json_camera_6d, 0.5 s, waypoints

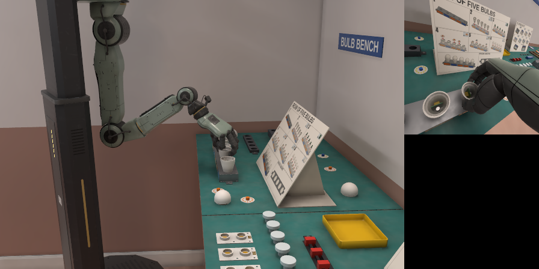R 93 61 1608, 20 87 46, 75 17 -64, 46, tips 20 22 148, 31 88 150, 8 88 150, -13 52 68. Base. Camera 593, -2 -96 -28
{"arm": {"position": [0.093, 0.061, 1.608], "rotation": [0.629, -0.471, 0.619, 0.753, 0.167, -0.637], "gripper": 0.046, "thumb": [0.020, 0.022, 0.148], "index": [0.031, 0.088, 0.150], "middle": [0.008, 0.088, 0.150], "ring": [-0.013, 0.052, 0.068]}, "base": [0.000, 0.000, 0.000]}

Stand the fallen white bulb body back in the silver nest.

{"arm": {"position": [0.094, 0.070, 1.611], "rotation": [0.629, -0.472, 0.618, 0.752, 0.167, -0.638], "gripper": 0.031, "thumb": [0.022, 0.040, 0.145], "index": [0.030, 0.078, 0.149], "middle": [0.008, 0.079, 0.148], "ring": [-0.013, 0.052, 0.068]}, "base": [0.000, 0.000, 0.000]}
